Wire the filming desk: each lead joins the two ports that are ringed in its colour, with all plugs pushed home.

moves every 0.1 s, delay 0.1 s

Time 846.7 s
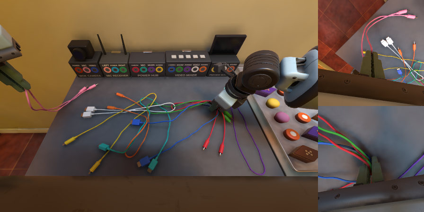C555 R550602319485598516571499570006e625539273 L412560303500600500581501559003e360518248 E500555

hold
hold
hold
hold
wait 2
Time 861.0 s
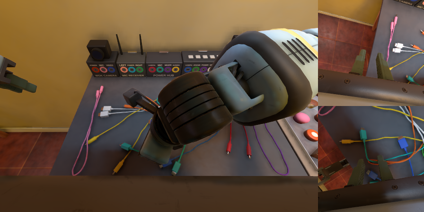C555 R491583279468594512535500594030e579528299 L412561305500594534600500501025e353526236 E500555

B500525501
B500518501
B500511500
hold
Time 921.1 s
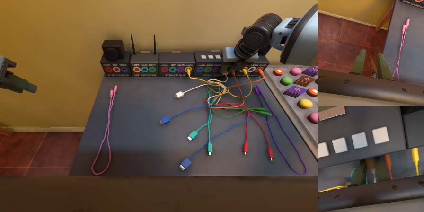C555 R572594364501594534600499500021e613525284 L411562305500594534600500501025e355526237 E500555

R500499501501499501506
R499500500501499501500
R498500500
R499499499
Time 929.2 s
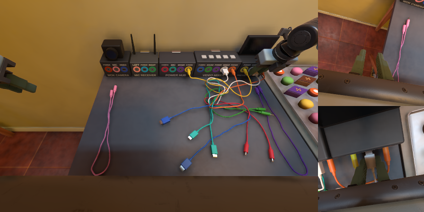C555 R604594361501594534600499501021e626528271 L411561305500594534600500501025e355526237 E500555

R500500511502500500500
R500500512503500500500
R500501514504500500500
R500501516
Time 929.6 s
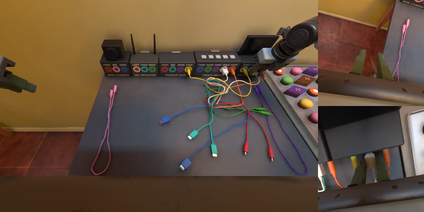C555 R604594363501594534600499500021e625528272 L411561305500594534600500501025e355526237 E500555

R500500514
R500500513
hold
hold
R500500507502500500500
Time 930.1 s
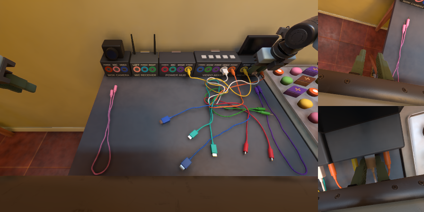C555 R604594363501594534600499500021e625528273 L411561305500594534600500501025e355526237 E500555

R500500501501500500510
R499500500501500500506
hold
hold
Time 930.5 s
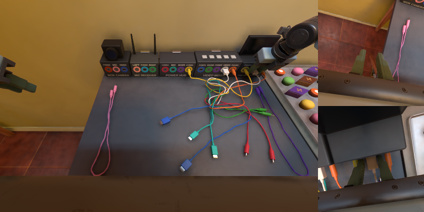C555 R603594362501594535600499500027e626528271 L411561305500594534600500501025e355526236 E500555

R501499499
R500492497
R497484493500499500507
R487478486500497500500
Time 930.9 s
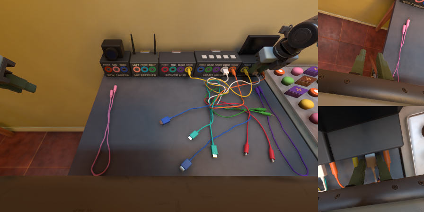C555 R603590361501594535600499500033e627527269 L411561305500594534600500501025e355526236 E500555

R476476480500494500500
R461484475500486500500e505489490
R450494473499476500500
R446499474499469500500
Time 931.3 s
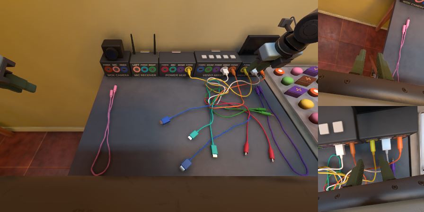C555 R588584351494594534598499521034e629523266 L411561305500594534600500501025e355526236 E500555

R447500475499465500500
R448500475500463500500
R448500474500462501500e494499508
R449501473499462501500e491497511
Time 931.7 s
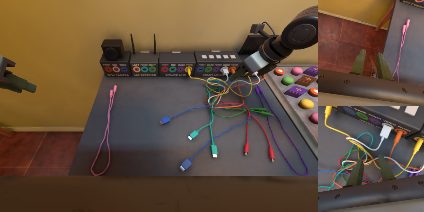C555 R562584339475594524568499573034e628524268 L411561305500594534600500501025e355526236 E500555

R450500474499463500500
R450500473500463500500
R450499473500463500500
R451501473499463500500e478499523
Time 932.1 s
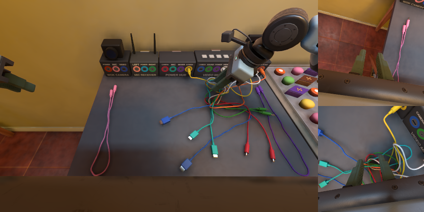C555 R544583328467594509526499597034e621523275 L411561305500594534600500501025e355526236 E500555

R451500473499463500500e474499525
R451500473500463500500e470500526
R451502472500464500500e467501526
R454507474500472500500e465502524
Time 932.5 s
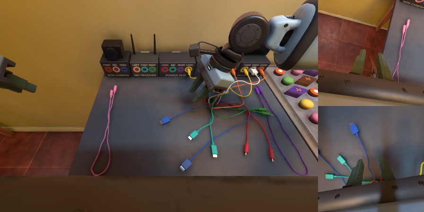C555 R522584316468594490472500596034e608524286 L411561305500594534600500501025e355526236 E500555

R459513478500480500500e467506521
R472517485500489501500e477508514
R485517492500496501500
R494510497
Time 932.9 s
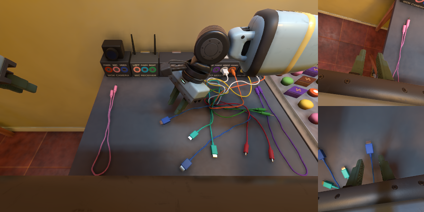C555 R510591309470594484453500588034e598527293 L412562305500594534600500501025e355526236 E500555

R499503499500500500500
hold
hold
R497507498501501498500
R494515496501503497500
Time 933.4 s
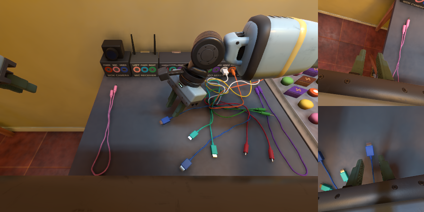C555 R508593309472595485454500589034e597527293 L411562305500594534600500501025e355526236 E500555

R491523494502504496500
R491527494502504495500
R493523495
R496516498e494504503
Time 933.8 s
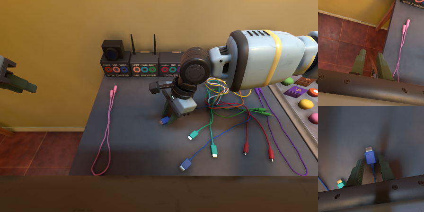C555 R505603306476596488458501591034e591530296 L411562305500594534600500501025e355526236 E500555

R498508499501500500500
hold
hold
R500500500499500500466
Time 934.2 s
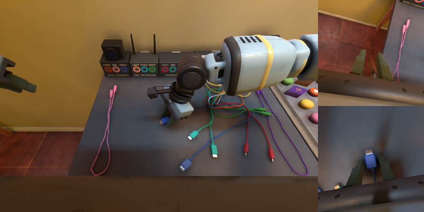C555 R505604306476596489458500591034e590530296 L411561305500594534600500501025e355526236 E500555

hold
R500500500500500500500
hold
hold
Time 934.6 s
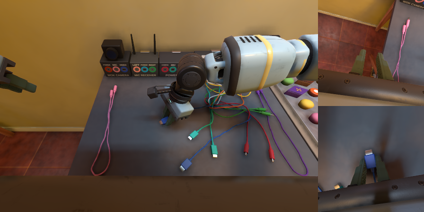C555 R505604306476596488458500591021e590530296 L411561305500594534600500501025e355526236 E500555

hold
R500492500
R500481501500501500500
R503466504500507500500
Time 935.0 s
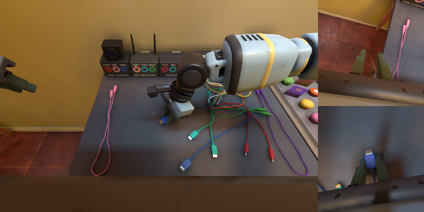C555 R505600306476596489458500591021e591528296 L411561305500594534600500501025e355526236 E500555

R507458508500514501500e513477492
R513461516500524502500e517477488
R519471523499533502500e520480486
R523482528499537502500
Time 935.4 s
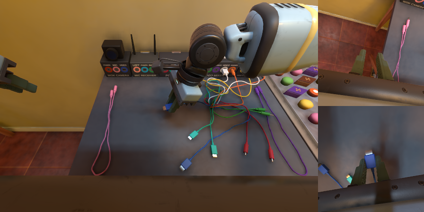C555 R510585313472596497491500600021e598519291 L411562305500594534600500501025e355526236 E500555

R525490530500537502500
R527496531501538502500
R528499532501538502500e514493489
R528500532501538502500
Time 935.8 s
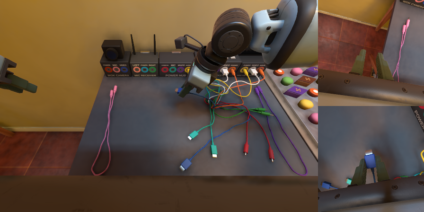C555 R521582326472595514546500589021e605516286 L411562305500594534600500501025e355526236 E500555

R528500532501537502500
R529500532502537501500
R529502531502538501500e501496498
R528505531502538501500e496495501
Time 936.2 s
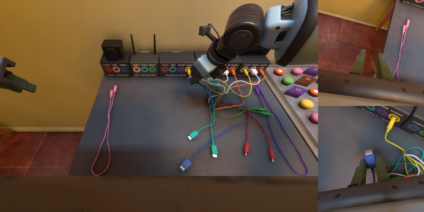C555 R534582340482594530586500551021e608515284 L411561305500594534600500501025e355526236 E500555

R526509532502537500500e491499506
R523518534502532500500e486505511
R519525534502526500500
R512525526501515500500
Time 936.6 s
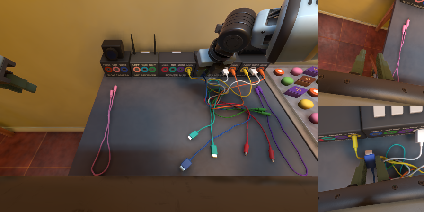C555 R545591356500593537600499503021e603516288 L411561305500594534600500501025e355526236 E500555

R505519516501506500500
R501510506
R500503501
hold
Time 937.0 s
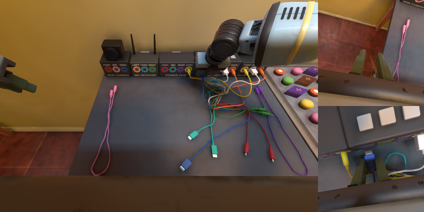C555 R545594358500592538600499500021e601520290 L411561305500594534600500501025e355526236 E500555

hold
R500500501
R501499503
R501499505
R500500506
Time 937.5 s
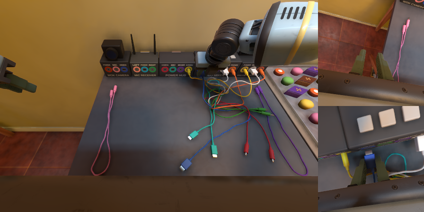C555 R546594360500592538600499500021e601520290 L411561305500594534600500501025e355526236 E500555

R500500506
R499500506
R500500507
R500500508
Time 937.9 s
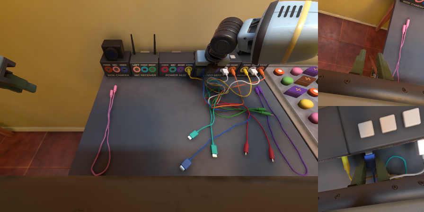C555 R545594361501593537600499500021e599521291 L411561305500594534600500501025e355526237 E500555

R500500510502500500500
R500500512
R500500514503500500500
R500501515
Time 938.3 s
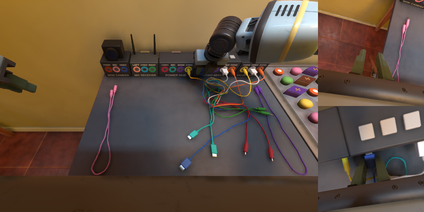C555 R545594363501593537600499500021e598521292 L411561305500594534600500501025e355526237 E500555

R500500514504499500500
hold
hold
R500500507501499501500 L505505507
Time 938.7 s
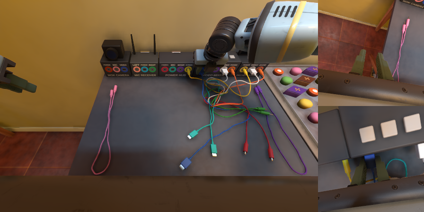C555 R545594364501593538600499500021e598522293 L411561305500594534600500501025e355526237 E500555

R500500502500499501510e501497499 L510509512
R500500501500499500506 L518515519500499500500
R499499500 L524519523
R500493496 L530523527500498500500
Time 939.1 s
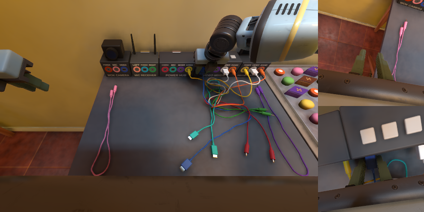C555 R545594362501593537600499501027e598520291 L419567312500594534600500502025e358523245 E500555

R501485492 L534526530500497500500
R506475484 L536527531500497500500e527492546
R511470475 L536528531500497500500e531493545
R520470466 L536527532500497500500e534498544
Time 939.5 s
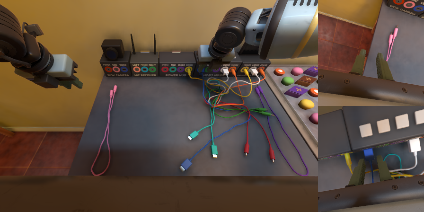C555 R548585356501593538600499501027e604515286 L433579325498594533600500507025e369520265 E500555

R529476459499500500500 L536527531500497500500
R534480456 L533525529500497500500
R534480456498500500500e538495460 L528521525
R533481455e538504458 L520515518501499500500
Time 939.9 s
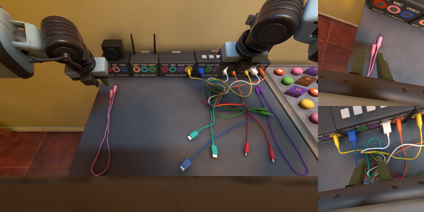C555 R561575338500593537600499501027e621511271 L447589337496594533599501510025e383523281 E500555

R533481455498500500500e538514456 L512510511
R534482455e534518455 L506505506
R534482456498500500500e531523454
R532483460e525527458
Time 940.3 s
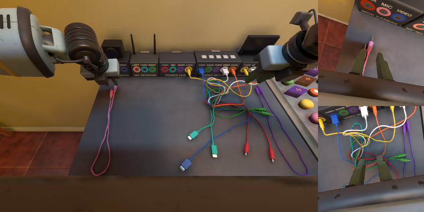C555 R575567319500593536600500501027e636519252 L450592340496594533599501511025e387524284 E500555

R529486464e518522462
R521490473 L500499500
R513493483
R507497492
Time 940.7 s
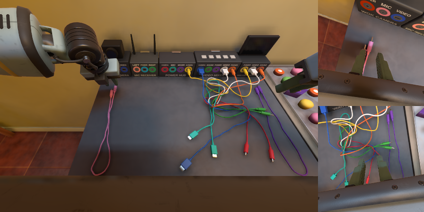C555 R584562307499594535600500501027e642526239 L450592340496594534599500511025e387524284 E500555

hold
R500500500499500500500
hold
hold
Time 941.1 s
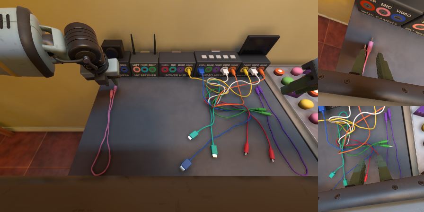C555 R585562306500594534600500501027e642526238 L450592340496594533599500511025e387524284 E500555

L499504505500500500493
L498510511500501500500
L497517518500503500500
L497521522500504499500
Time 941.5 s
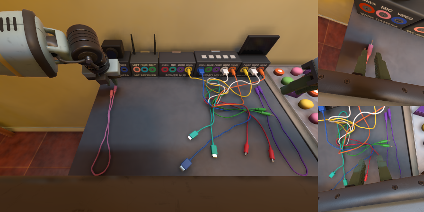C555 R585562306500594534600500501027e642526239 L450596345497594534600500509018e388526285 E500555

L497521518500503500500
L499517511500502500500
L500512504
L500509499
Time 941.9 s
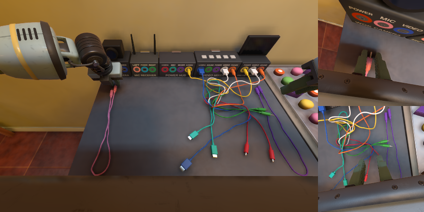C555 R585562306500594534600500501027e642526238 L449603350498594533600500505018e390531287 E500555

L500504494
L501501490
L501501488
L501501488
